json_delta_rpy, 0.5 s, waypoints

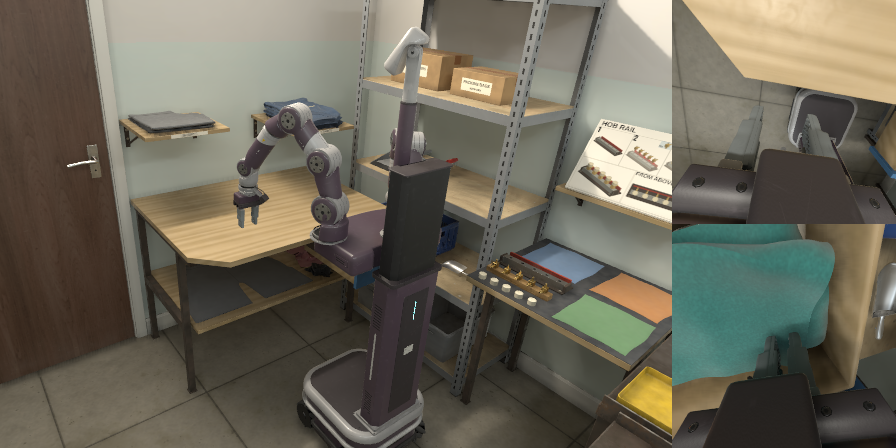R 228 -371 733, -14 -21 -97, 0 -98 21, 12. L 371 329 951, 6 0 -100, 0 -100 0, 45. Base. Camera -1088 1119 1744, 69 -58 -43, -62 -78 6

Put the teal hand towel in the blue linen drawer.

{"right": {"position": {"x": -0.5, "y": -2.0, "z": -30.3}, "rotation": {"roll": 0.0, "pitch": 0.1, "yaw": 0.0}}, "left": {"position": {"x": -0.4, "y": 0.0, "z": -0.3}, "rotation": {"roll": -0.1, "pitch": 0.1, "yaw": 0.0}}, "base": {"forward": -0.1, "left": 0.1, "turn_left": 0.0}}
